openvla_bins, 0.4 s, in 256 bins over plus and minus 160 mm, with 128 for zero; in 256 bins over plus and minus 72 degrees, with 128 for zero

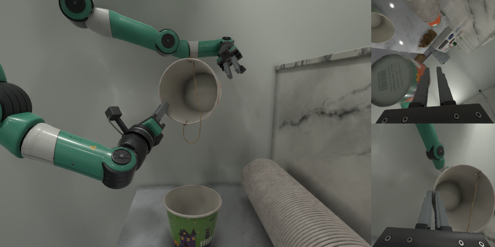R -64 -47 587, 26 -54 80, 76 -40 -51, 6. L 146 -157 634, -6 61 -79, 74 -50 -44, 16. Base. Camera 473, -1 -98 -18

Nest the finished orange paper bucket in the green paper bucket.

102 145 155 97 103 121 2 128 128 128 128 128 128 52 128 128 128
